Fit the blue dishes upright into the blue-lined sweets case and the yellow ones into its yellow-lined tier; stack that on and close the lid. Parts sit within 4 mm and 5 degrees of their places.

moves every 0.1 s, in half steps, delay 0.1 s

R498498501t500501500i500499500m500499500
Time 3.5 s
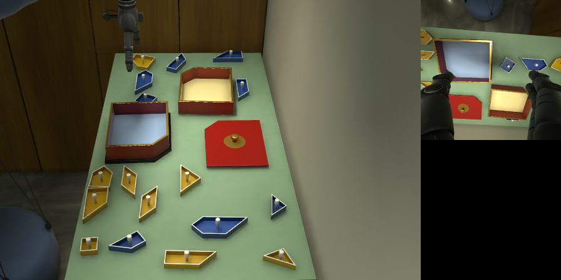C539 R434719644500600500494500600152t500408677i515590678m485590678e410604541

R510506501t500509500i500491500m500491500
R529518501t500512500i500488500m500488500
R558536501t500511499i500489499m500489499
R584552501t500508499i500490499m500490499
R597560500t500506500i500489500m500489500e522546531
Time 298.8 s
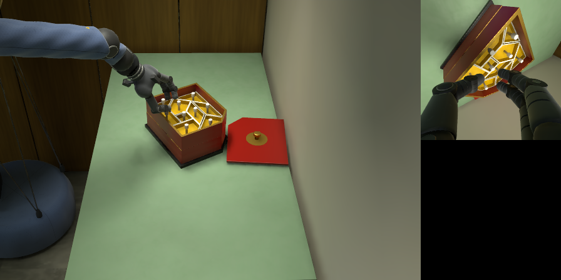C539 R469743602551579533525450583026t500475676i515523678m485524678e348632508

R475500490551556513500
R480500491541542509500
R486500497527524504500
hold
R497498502502502499500
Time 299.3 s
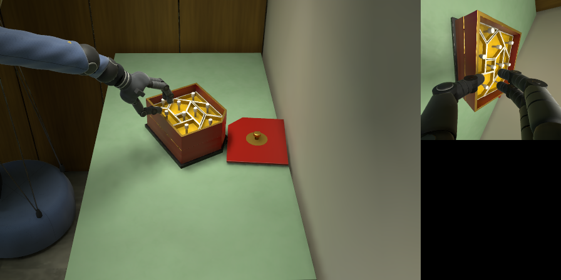C539 R464744599559571538559429539026t500475676i515523678m485524678e340628504

hold
hold
R498504501
R498518501
R500538500
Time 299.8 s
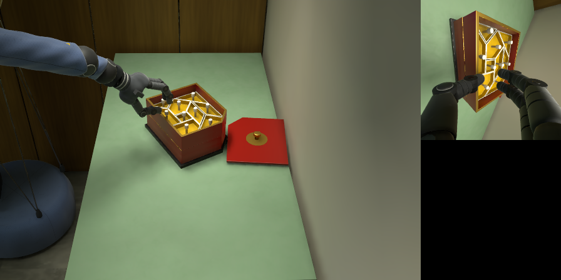C539 R464744599560570538559429538026t500475676i515523678m485524678e339629504

R500554500e525518510
R498562504
R499560503
R494550502
R496528500
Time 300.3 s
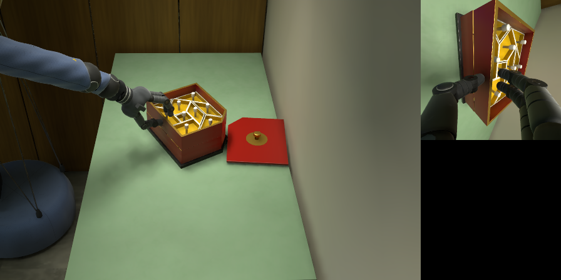C539 R464759599560570538559429538026t500475676i515523678m485524678e345634507

R497510499
hold
hold
Ri500499500m500499500
Rt500504500i500495500m500495500
hold
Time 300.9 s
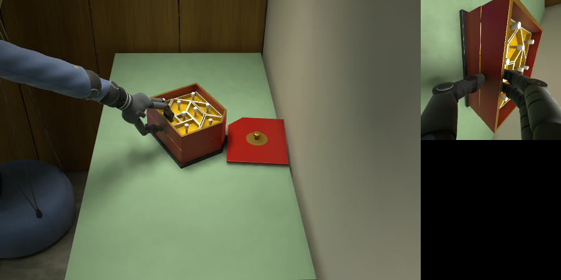C539 R464763599560570538559429538026t500475676i515523678m485523678e347636508

Rt500504500i500495500m500495500
Rt500501500i500495500m500495500
Rt500499500i500495500m500495500
Ri500499500m500494500
Rt500508498i500495498m500495498
R497498502t500520492i500487494m500488494
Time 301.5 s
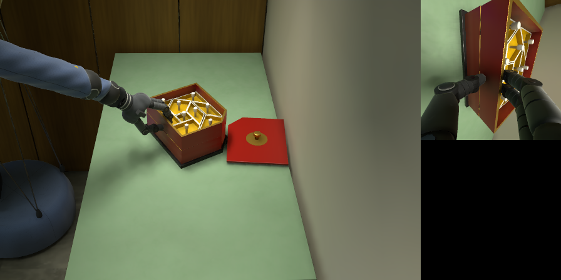C539 R464763599560570538559429538016t500478676i515517678m485515679e347636508

Rt500529486i500479490m500480490
Rt500528486i500477489m500478489
Ri500476489m500476489
Rt500523489
Ri500475489
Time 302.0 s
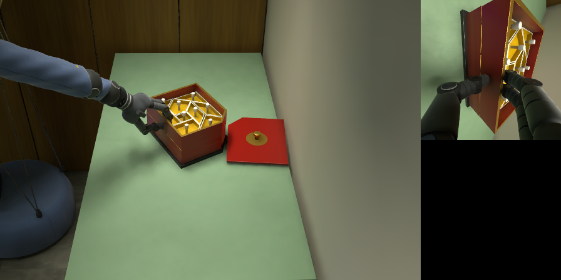C539 R464764599559571538560430538008t500485674i515516678m485515678e347636508

hold
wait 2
R493494504500502500500
R486494504498504501500
R471494507498508501500
R456494509500512500500i500476488m500475488
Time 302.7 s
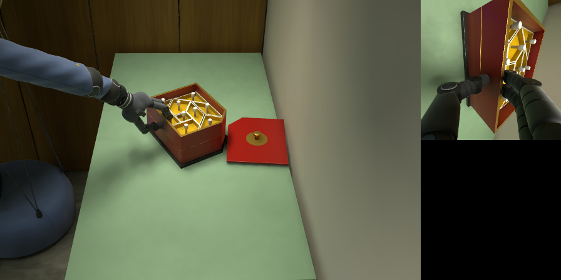C539 R463763599559573536562431538007t500486674i515515678m485515678e347636508

R440494514500514500500t500521489i500476488m500476488
R430494513502516499500
R428494513502516499500
R432494512502518499500
R435494513501518497500
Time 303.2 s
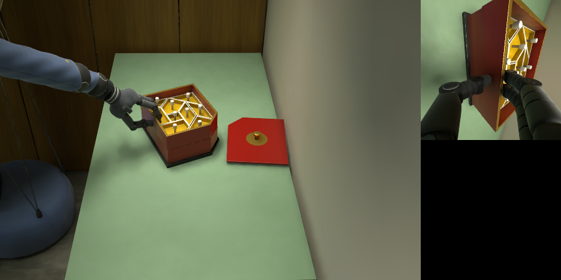C539 R452763601562574527567432530005t500490672i515516679m485517679e343634506

R435494513501516497500
R432494512502516499500
R432494512502518499500
R432494512501518497500
R432494512501518497500
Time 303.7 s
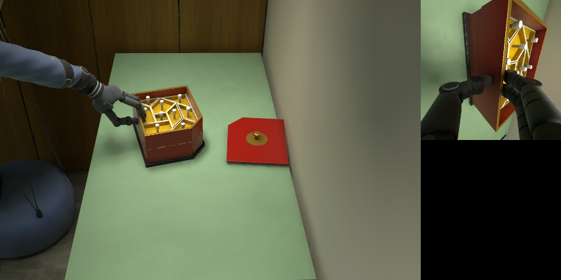C539 R439763604565574517572433519004t500490672i515516679m485517679e341634505

R433494514501518497500
R433494514501516497500
R433494514501516497500
R435494513501514497500
R441494511501510497500
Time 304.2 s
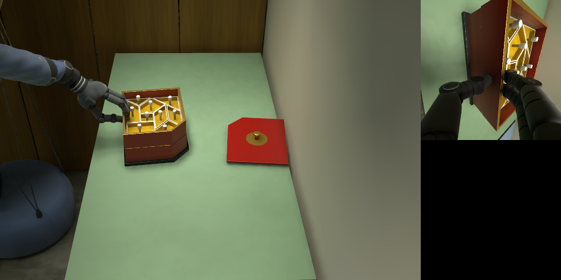C539 R425763606567574507574433508004t500490672i515516679m485518679e341637506

R449494509
R454494510501502494500
R460494509
R473494506500500493500
R483494504499500491500
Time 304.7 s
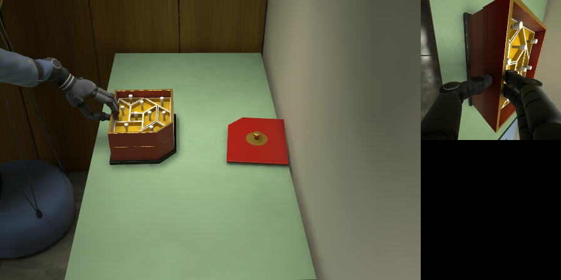C539 R416764608568573504573432504004t500491672i515517679m485518679e340640506

hold
hold
hold
R489494502
R494494502
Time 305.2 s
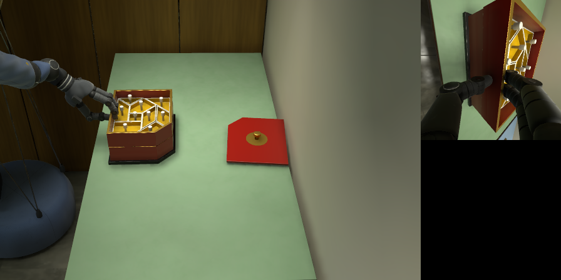C539 R416764608569572504572431504004t500492671i515518679m485518679e341641506

R498492501
R503490501502500492500
R502484503501500487500
R501476502501500483500e505514504
R501456502501500483500
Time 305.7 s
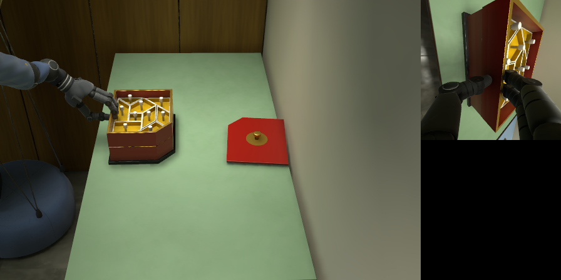C539 R416763608571571504571429504005t500490671i515517679m485517679e340641506

R501440502500500486500
R499442503
R497450502
R498466504
hold
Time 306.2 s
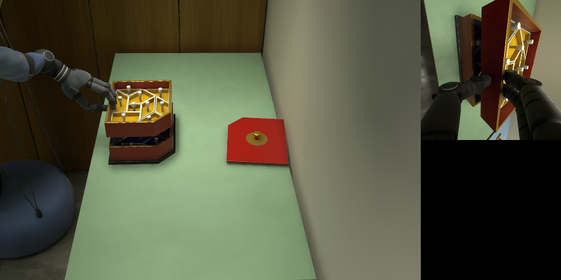C539 R415752607572569504569428504005t500490671i515517679m485517679e338636505

R502492503502500489500
hold
hold
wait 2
R502490503
R506490506
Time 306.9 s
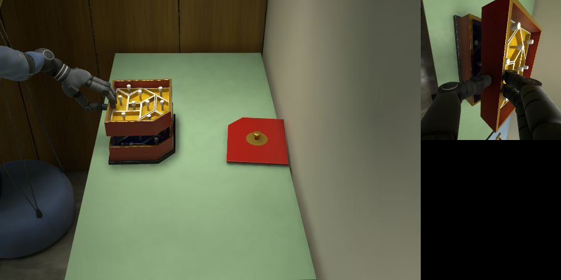C539 R416752607573569504568427504005t500490671i515517679m485517679e338636504

hold
R502490503503500486500
R499488503
hold
R500490500
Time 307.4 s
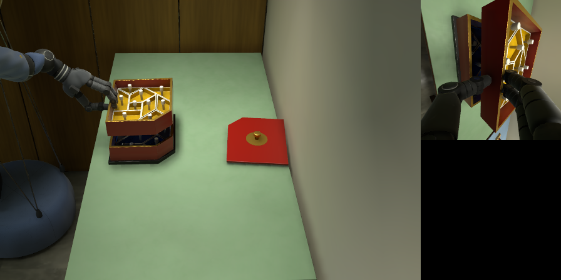C539 R416752608574568504567426504005t500490671i515517679m485517679e338637505

R501492483501498490500
R503490460
R506488435502500492500
R507488417
R507490410
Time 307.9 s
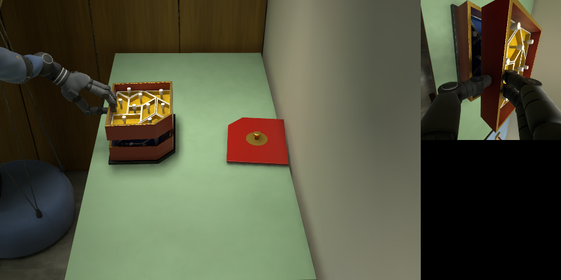C539 R417752599573568504568427504005t500490671i515517679m485517679e333630502

R506490409502500492500
R507488410
R507488410502500492500e455456493
R505488411502500492500
R507488410502500492500
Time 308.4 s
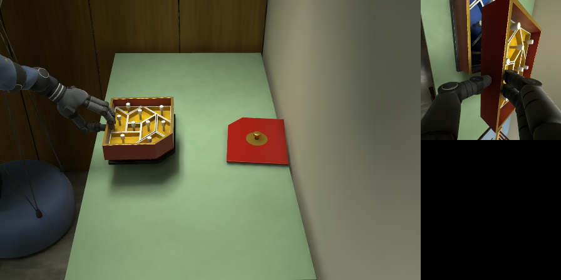C539 R420752575572569504569428504005t500489671i515517679m485517679e320613499

R503490408
R506488409502502492500
R504488410
R504490410502500492500
R505490411
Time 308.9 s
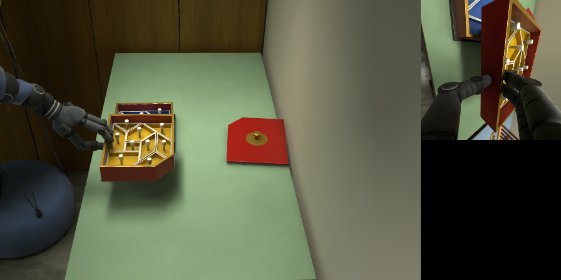C539 R422752550571570505570429503005t500489671i515517679m485517679e311603498

R506494416
R503512434501502490500e502512499
R501534457
R500550481
R498554497
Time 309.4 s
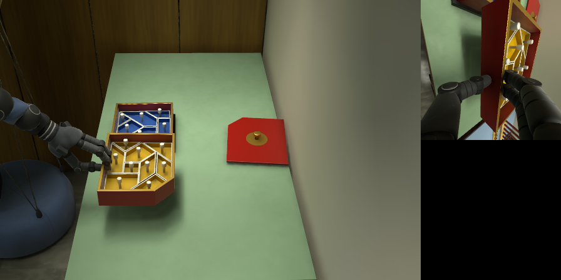C539 R423757530570571505571430503005t500489671i515517679m485517679e309602498

R495556503
R495550503
R495538503
R497524502501500490500
R497506502
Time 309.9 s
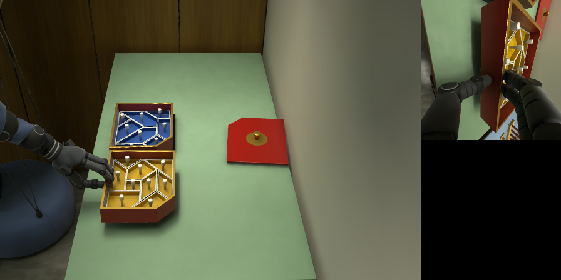C539 R424773529570571505571430503005t500489671i515517679m485517679e318612499

hold
hold
R497490502501500487500
R498492501500500486500
R498492501500500486500
